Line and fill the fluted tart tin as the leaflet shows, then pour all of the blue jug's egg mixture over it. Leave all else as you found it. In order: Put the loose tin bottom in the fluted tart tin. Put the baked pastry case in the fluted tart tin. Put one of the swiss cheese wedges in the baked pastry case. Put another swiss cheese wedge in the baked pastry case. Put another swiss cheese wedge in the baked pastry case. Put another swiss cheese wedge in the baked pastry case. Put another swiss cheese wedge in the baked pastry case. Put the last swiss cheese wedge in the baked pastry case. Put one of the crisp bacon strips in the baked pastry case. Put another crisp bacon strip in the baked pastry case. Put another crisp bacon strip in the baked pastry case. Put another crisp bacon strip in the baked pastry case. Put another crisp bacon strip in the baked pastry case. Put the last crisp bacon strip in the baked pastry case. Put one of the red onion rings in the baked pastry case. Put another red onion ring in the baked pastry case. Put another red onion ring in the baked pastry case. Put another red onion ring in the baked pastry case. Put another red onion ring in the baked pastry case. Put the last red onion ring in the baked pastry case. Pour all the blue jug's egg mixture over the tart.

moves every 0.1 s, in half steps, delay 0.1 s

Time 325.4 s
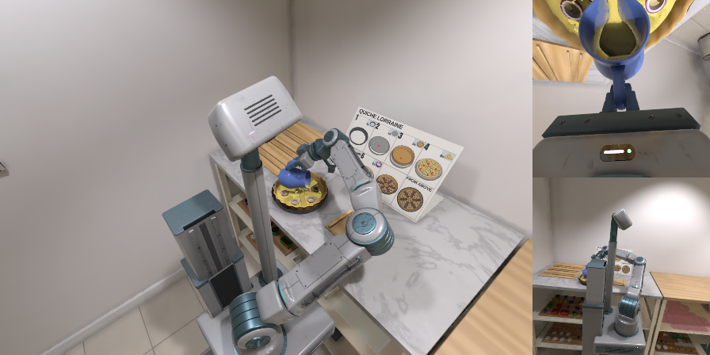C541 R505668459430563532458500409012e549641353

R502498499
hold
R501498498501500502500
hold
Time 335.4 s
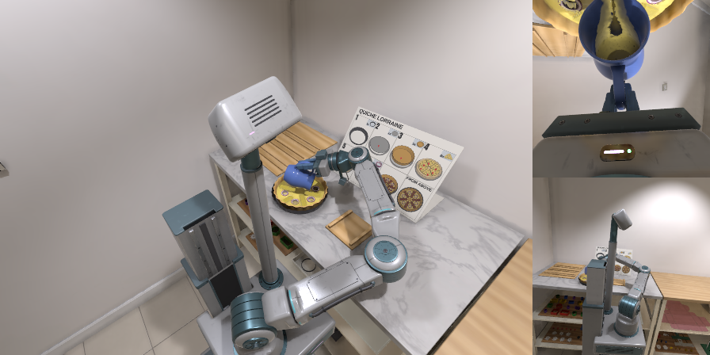C541 R515664455414531539459500409012e560660345

R505498497501500504500
R502496499503500505500
R503496497503500505500
R505498497503500505500
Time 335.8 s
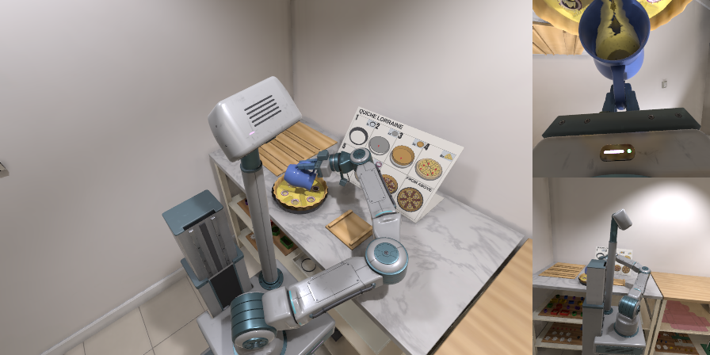C541 R516664455413528540459500409012e560661345

R505496495502500507500e505518495
R507496498502500507500e505522495
R507498496502500507500
R505496497503500505500
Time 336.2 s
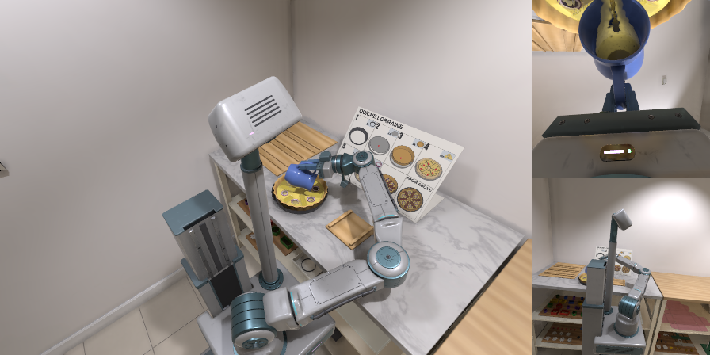C541 R518664454412524540458500409012e561665344

R505496497502500507500
R505496497502500507500
R505498495504500507500
R505496495505500505500
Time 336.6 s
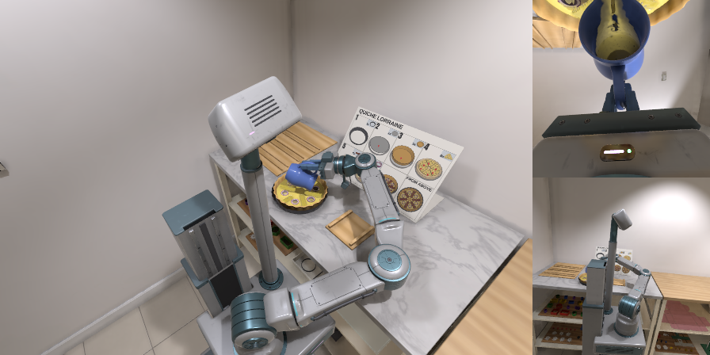C541 R519664453411520541458500409012e562667344

R507498496503500505500
R507498498502500507500
R507498498502500507500
R505496497502500507500
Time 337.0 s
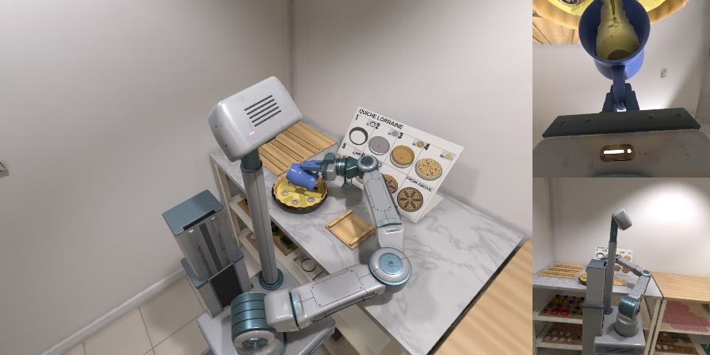C541 R520663453410515541458500409012e563670343

R505496495503500505500
R505498495502500507500
R507498498502500507500
hold
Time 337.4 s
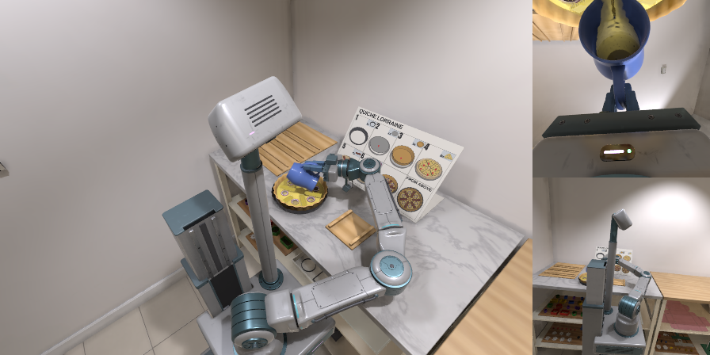C541 R521663452410511541458500409012e563672342

hold
R499498498
hold
hold
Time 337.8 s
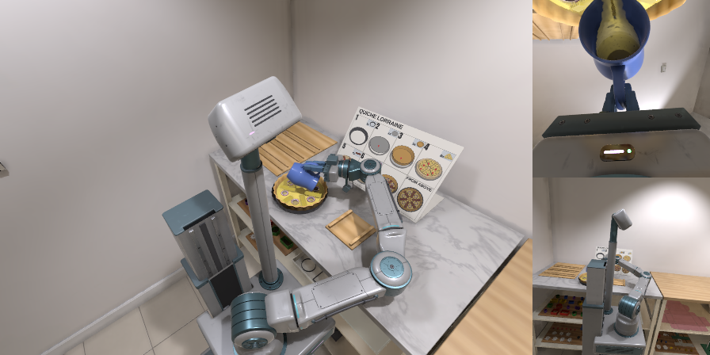C541 R522663452409510541458500409012e563673342

hold
hold
hold
hold
